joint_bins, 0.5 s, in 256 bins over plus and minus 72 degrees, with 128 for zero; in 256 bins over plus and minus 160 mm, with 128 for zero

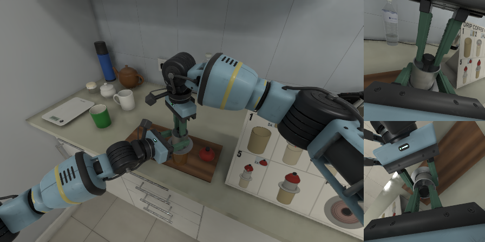R joints 97 7 -81 70 -95 97 -56, 511 -4 1062, -1 0 -100, 87 49 -1, 23. L joints 53 34 -62 107 -146 23 19, 512 -4 1019, 58 -78 -24, -80 -60 0, 57. Torso joints 506. Base. Camera 113 -2 1440, 76 -2 -65, -2 -100 0

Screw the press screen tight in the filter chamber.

127 128 130 128 126 129 233 1 128 128 128 128 128 128 128 109 128 128 128 128
